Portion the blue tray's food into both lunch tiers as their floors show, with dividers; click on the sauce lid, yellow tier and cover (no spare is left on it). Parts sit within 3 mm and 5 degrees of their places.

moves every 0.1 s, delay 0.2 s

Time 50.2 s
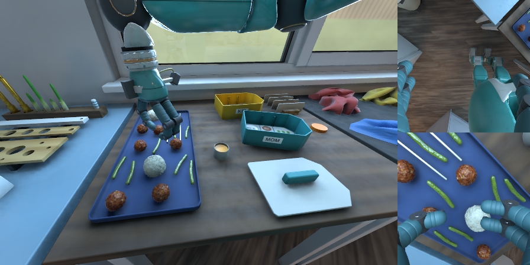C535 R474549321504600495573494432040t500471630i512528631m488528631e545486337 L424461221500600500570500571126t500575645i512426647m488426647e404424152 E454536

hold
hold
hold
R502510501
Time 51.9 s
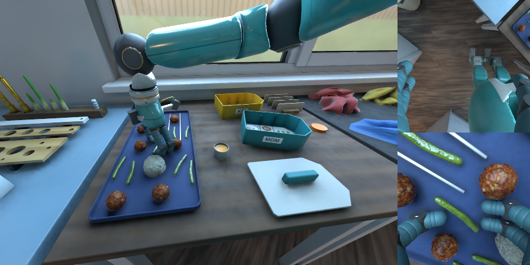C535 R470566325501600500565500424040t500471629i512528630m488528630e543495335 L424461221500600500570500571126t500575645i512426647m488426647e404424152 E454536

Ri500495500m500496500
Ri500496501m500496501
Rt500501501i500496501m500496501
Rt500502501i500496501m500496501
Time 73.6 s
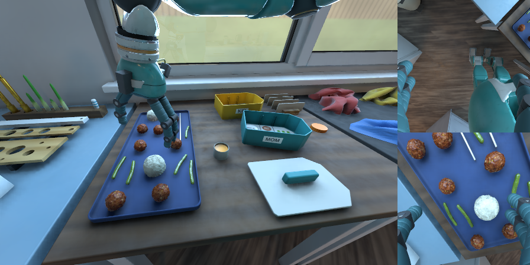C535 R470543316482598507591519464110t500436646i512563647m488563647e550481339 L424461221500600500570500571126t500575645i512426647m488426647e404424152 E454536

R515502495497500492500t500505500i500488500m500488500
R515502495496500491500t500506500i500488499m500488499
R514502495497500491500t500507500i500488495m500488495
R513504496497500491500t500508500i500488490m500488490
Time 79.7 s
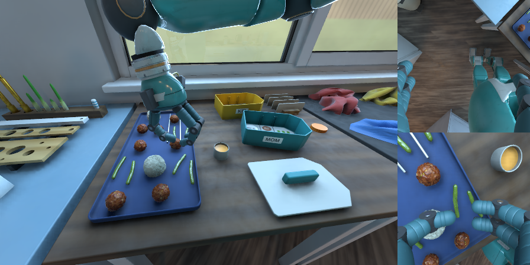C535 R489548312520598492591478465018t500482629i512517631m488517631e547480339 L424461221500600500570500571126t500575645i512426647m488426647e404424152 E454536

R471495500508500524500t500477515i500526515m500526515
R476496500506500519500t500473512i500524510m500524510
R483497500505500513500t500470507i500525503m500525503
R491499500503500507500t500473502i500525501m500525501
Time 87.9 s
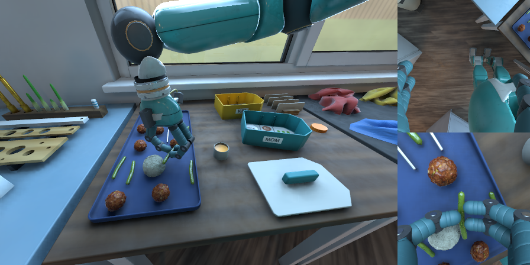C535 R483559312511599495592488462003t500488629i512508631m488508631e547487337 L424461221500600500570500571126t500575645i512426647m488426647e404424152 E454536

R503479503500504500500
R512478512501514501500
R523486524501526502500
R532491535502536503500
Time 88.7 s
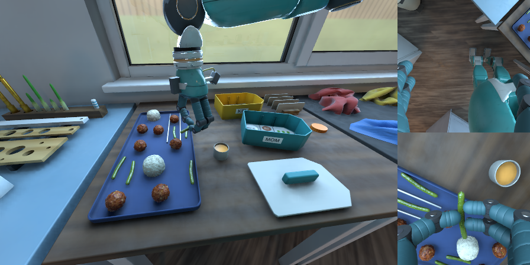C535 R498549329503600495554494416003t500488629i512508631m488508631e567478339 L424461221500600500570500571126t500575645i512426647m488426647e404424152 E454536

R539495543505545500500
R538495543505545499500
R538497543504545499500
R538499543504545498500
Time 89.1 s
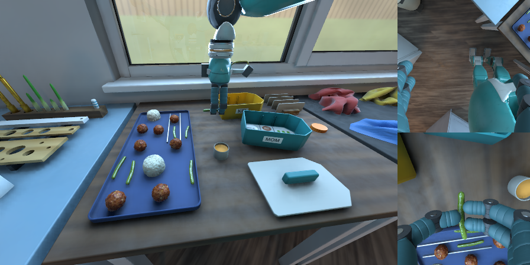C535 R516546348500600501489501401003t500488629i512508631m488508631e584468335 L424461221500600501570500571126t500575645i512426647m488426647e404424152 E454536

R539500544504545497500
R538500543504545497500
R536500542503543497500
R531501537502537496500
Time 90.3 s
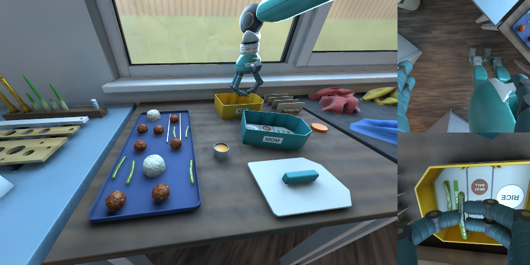C535 R548548384513599502402513486003t500488629i512508631m488508631e590466332 L424461221500600500570500571126t500575645i512426647m488426647e404424152 E454536

R500519500
R499522501
R499522500
R500521500
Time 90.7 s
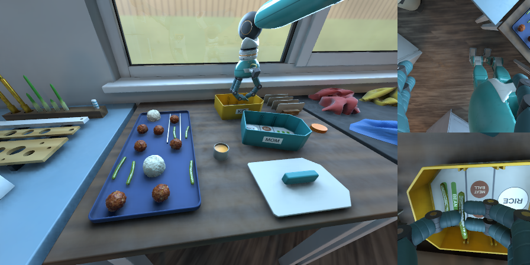C535 R548553384513599502402513486003t500488629i512508631m488508631e589467333 L424462221500600500570500571126t500575645i512426647m488426647e404424152 E454536

R500519500500500500500
R500515500
R500510500t500503498i500498499
R500505500t500501499i500499500m500499500
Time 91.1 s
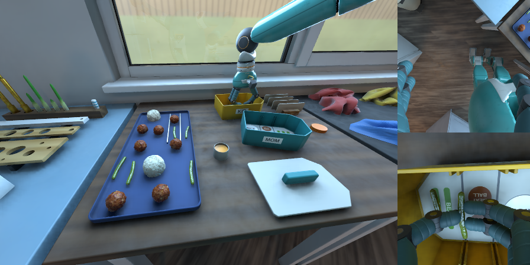C535 R548562384513599501402513486003t500488629i512508631m488508631e587472334 L424462221500600500570500571126t500575645i512426647m488426647e404424152 E454536

Rt500499500i500501500m500501500
Rt500498500i500502500m500502500
Rt500496500i500504500m500504500
Rt500496500i500505500m500505500
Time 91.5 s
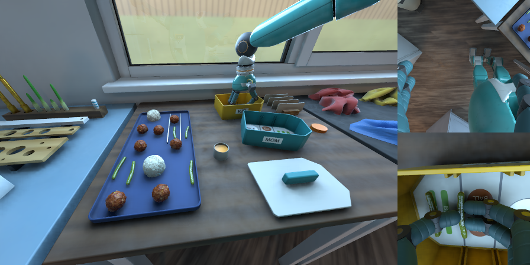C535 R548564384513599502402513486004t500487629i512508631m488509631e587474334 L424462221500600500570500571126t500575645i512426647m488426647e404424152 E454536

Rt500498500i500505500m500505500
hold
hold
hold
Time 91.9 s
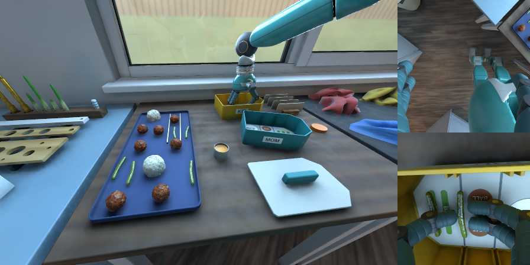C535 R548564384513599502402513486012t500484629i512513631m488513631e587474334 L424462221500600500570500571126t500575645i512426647m488426647e404424152 E454536

R500500500500500498500t500497501i500504500m500504500
R502497501501500490500t500495501i500506500m500505500
R503494503503500481500t500497501i500504500m500503500
R505491504504500477500t500490500i500510500m500510500
R506488504504499476500t500497500i500503500m500503500
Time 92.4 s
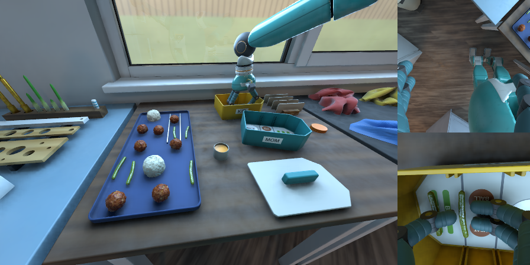C535 R549563384519598502403519486018t500482629i512517631m488517631e585474334 L424462221500600500570500571126t500575645i512426647m488426647e404424152 E454536

R503482503504499476500t500490500i500510500m500510499
R499478503504500478500t500488504i500515507m500515507
R499485502502500486500t500484512i500522516m500522516
R501496501t500483515
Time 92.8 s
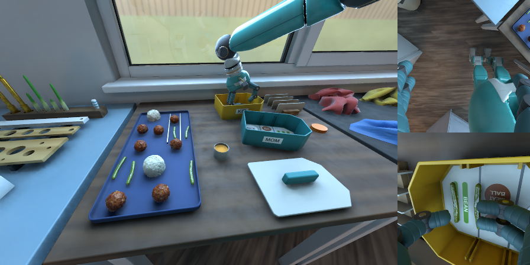C535 R551558385551586507415552487031t500475630i512523631m488523631e574477338 L424462221500600500570500571126t500575645i512426647m488426647e404424152 E454536

R505501500500500499500m500509508
R507501500i500502502m500502502
R510500501
R512500502
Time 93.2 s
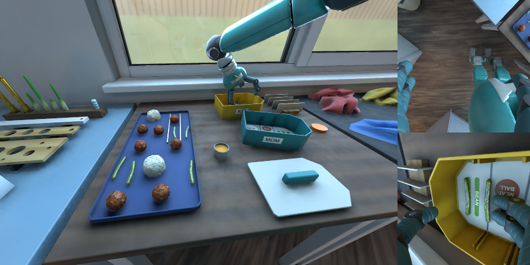C535 R552554386562578509423562488072t500456644i512545646m488545646e570478338 L424462221500600500570500571126t500575645i512426647m488426647e405424152 E454536

R511500502
R508500501
R504500501
hold
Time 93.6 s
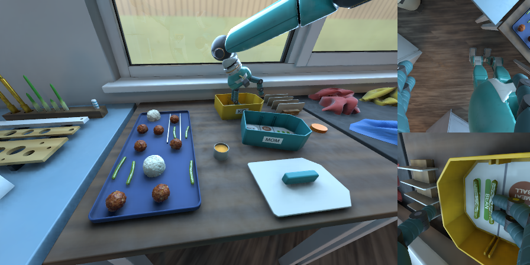C535 R557554387562578509423562488074t500454646i512545646m488545647e573477338 L424462221500600500570500571126t500575645i512426647m488426647e404424152 E454536

hold
R502500500
R503500500
hold
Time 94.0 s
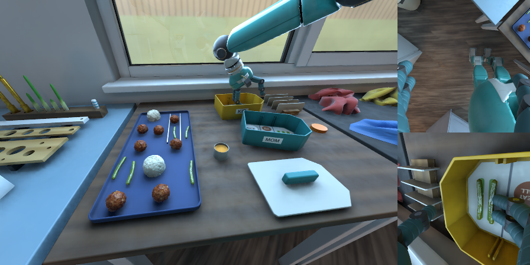C535 R558554387562578509423562488074t500454646i512545646m488545647e573476338 L424462221500600500570500571126t500575645i512426647m488426647e404424152 E454536

hold
R498498500
R497494499
R497487499
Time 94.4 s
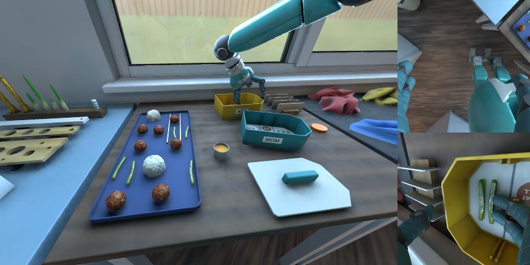C535 R558554387562578509423562488074t500454646i512545646m488545647e574476338 L424462221500600500570500571126t500575645i512426647m488426647e404424152 E454536

R499479500
R500472500
R500467500e505481500
R500463500e505479500
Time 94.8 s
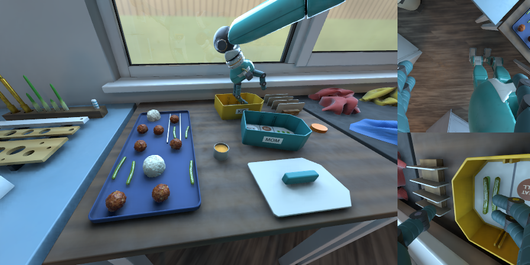C535 R557547387561578509423562488074t500454646i512545646m488545647e575473338 L424462221500600500570500571126t500575645i512426647m488426647e404424152 E454536

R500462500499500502500
R502468500497501513500
R504476500496501525500
R505493499495500534500
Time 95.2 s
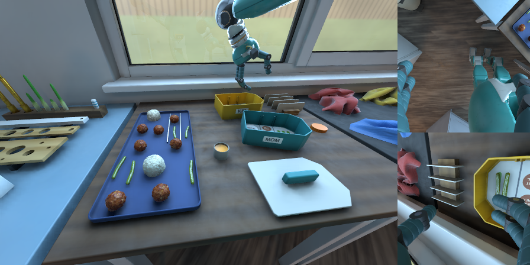C535 R557531387558581508420559487074t500454646i512545646m488545647e578465337 L424461221500600500570500571126t500575645i512426647m488426647e404424152 E454536

R504505499494500537500
R502507501495501531500
R501505502497501521500
R501503501499500511500
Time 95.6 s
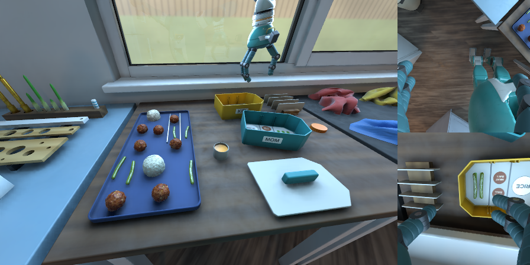C535 R558529387514599502402514485074t500454646i512545646m488545647e594455330 L424461221500600501570500571126t500575645i512426647m488426647e404424152 E454536

R501501500500500504500
hold
hold
Rt500499500
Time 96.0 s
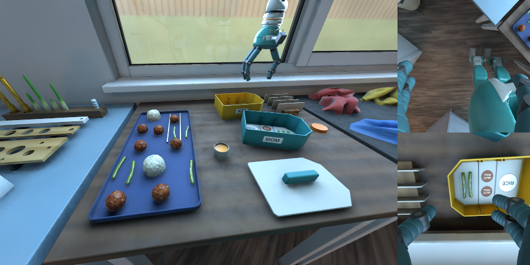C535 R558530387500600500401500485074t500454646i512545646m488545647e598452327 L424461221500600500570500571126t500575645i512426647m488426647e404424152 E454536

Rt500495501i500504501m500504501
Rt500486502i500514502m500513502
Rt500477501i500522501m500522501
Rt500479500i500524499m500523499
Rt500483498i500517498m500517498
hold
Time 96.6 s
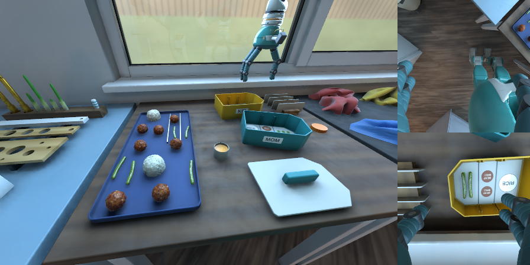C535 R558530387500600500401500485107t500437647i512561648m488561649e598452327 L424461221500600500570500571126t500575645i512426647m488426647e404424152 E454536

hold
hold
R490502491500498500500t500505500i500496500m500496500
R478503480500497500500t500513500i500488500m500488500
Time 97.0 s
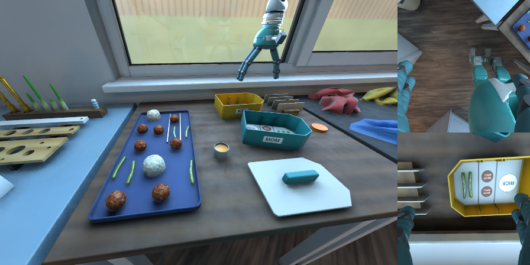C535 R558530387500600500401500485126t500425646i512574647m488573647e598452327 L424461221500600500570500571126t500575645i512426647m488426647e404424152 E454536

R468505470500495500500i500488500m500488500
R461506463500493500500t500510500i500489500m500489500
R457506459500493500500t500507500i500489500m500489500
R456506459499493500500t500506500i500489500m500489500
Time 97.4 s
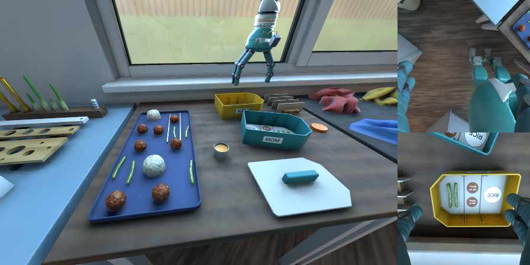C535 R547531377500600500402500479108t500437646i512562647m488562647e598452326 L424461221500600500570500571126t500575645i512426647m488426647e404424152 E454536

R456507459499493500500t500505500i500489500m500489500e486510510
R456507459500493500500t500506500i500489500m500489500e481511512
R456507459500492500500t500507500i500489500m500489500
R456507459500492500500t500508500i500489500m500489500
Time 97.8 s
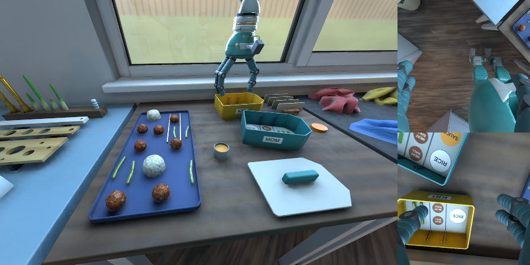C535 R528534359500600500405500469089t500444646i512550647m488550647e594455329 L424461221500600500570500571126t500575645i512426647m488426647e404424152 E454536

R456507459500493500500t500509500i500489500m500490500
R457506460500493500500t500509500i500495500m500495500
R456506460500492500500t500509500i500496500m500496500
R456507460500492500500t500508500e456520510
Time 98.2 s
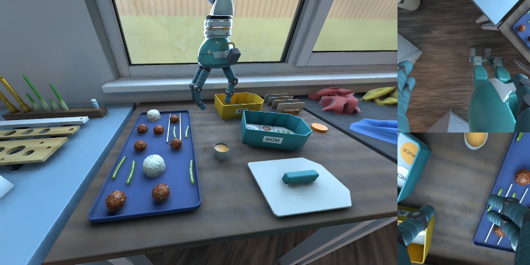C535 R508537341500600501409500459068t500453646i512537647m488538647e583463336 L424461221500600500570500571126t500575645i512426647m488426647e404424152 E454536

R457507459500493500500t500499499e453518507
R457507459500493500500t500503499i500495499m500495499e450518503
R458507461500493500500t500503500i500499500m500499500
R460506464500493501500t500504500i500498500m500498500
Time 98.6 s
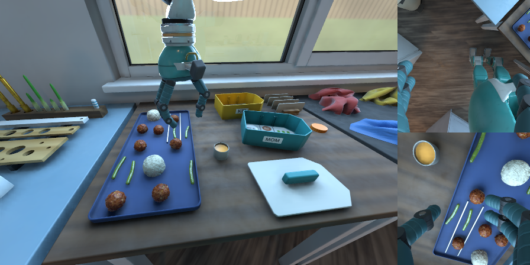C535 R489540324500600501414501449059t500459646i512535647m488535647e564472340 L424461221500600500570500571126t500575645i512426647m488426647e404424152 E454536

R469505471499495501500t500507499i500497499m500497499
R479503481500497500500t500502500i500501500m500501500
R490501491500498500500
R497500497
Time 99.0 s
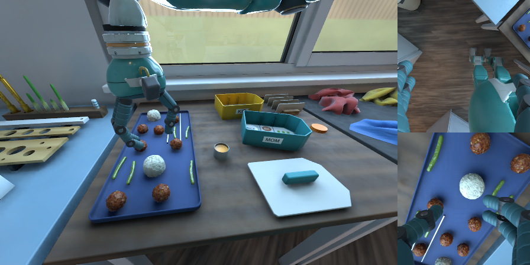C535 R474543309500600500419500442051t500465645i512532646m488532646e544479339 L424462221500600500570500571126t500575645i512426647m488426647e405424152 E454536

hold
hold
R501514497
R502527494500501499500
R502532495
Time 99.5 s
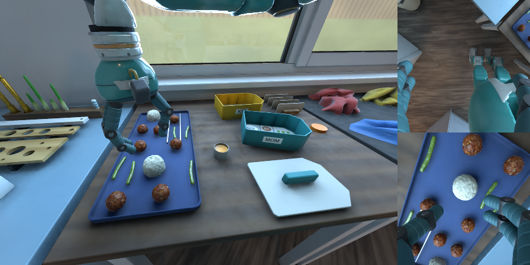C535 R472543308500600500419500441053t500464645i512534647m488534647e540480338 L424462221500600500570500571126t500575645i512426647m488426647e404424152 E454536

R501529498
R501523499
R500515499
hold
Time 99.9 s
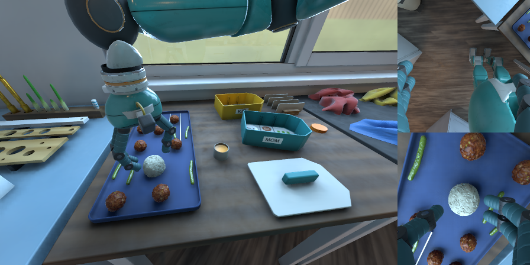C535 R472555306501600500419501441053t500464646i512534647m488534647e539487336 L424462221500600500570500571126t500575645i512426647m488426647e404424152 E454536

R500502500
hold
Rt500505500i500495500m500495500
hold
Rt500505500i500495500m500495500
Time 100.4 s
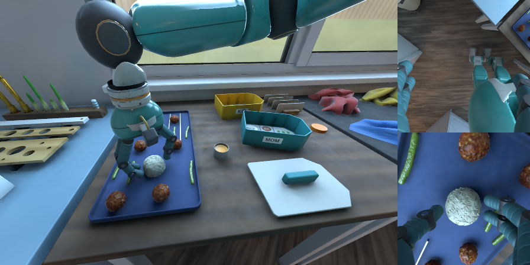C535 R473559306501600500419501441053t500464646i512534647m488534647e540489336 L424462221500600500570500571126t500575645i512426647m488426647e404424152 E454536

Rt500505500i500495500m500495500
Rt500505500i500495500m500495500
Rt500501500i500495500m500498500
Rt500503499i500498499m500498499
Rt500507498i500496499m500496499
